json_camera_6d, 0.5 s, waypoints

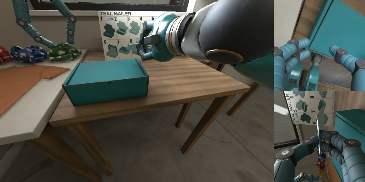R 18 -148 299, -39 -35 85, 7 91 40, 0, tips 0 -7 145, 12 5 146, -12 6 145. L -216 -142 265, 11 82 57, 81 -41 43, 33, tips 0 26 146, 12 -25 147, -12 -25 147. Base. Head -12 38. Camera 236, 0 -79 -61
{"right": {"position": [0.018, -0.148, 0.299], "rotation": [0.921, -0.211, 0.329, 0.066, 0.913, 0.402], "gripper": 0.000, "thumb": [0.000, -0.007, 0.145], "index": [0.012, 0.005, 0.146], "middle": [-0.012, 0.006, 0.145]}, "left": {"position": [-0.216, -0.142, 0.265], "rotation": [-0.581, -0.408, 0.704, 0.806, -0.409, 0.428], "gripper": 0.033, "thumb": [0.000, 0.026, 0.146], "index": [0.012, -0.025, 0.147], "middle": [-0.012, -0.025, 0.147]}, "base": [0.000, 0.000, 0.000], "head": [-0.210, 0.662]}

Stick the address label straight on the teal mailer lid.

{"right": {"position": [-0.052, -0.122, 0.281], "rotation": [0.922, -0.200, 0.332, 0.069, 0.928, 0.367], "gripper": 0.000, "thumb": [0.000, 0.005, 0.139], "index": [0.012, -0.003, 0.142], "middle": [-0.012, -0.004, 0.141]}, "left": {"position": [-0.214, -0.154, 0.299], "rotation": [-0.331, -0.553, 0.764, 0.943, -0.214, 0.254], "gripper": 0.034, "thumb": [0.000, 0.027, 0.146], "index": [0.012, -0.025, 0.147], "middle": [-0.012, -0.025, 0.147]}, "base": [0.000, 0.000, 0.000], "head": [-0.217, 0.649]}
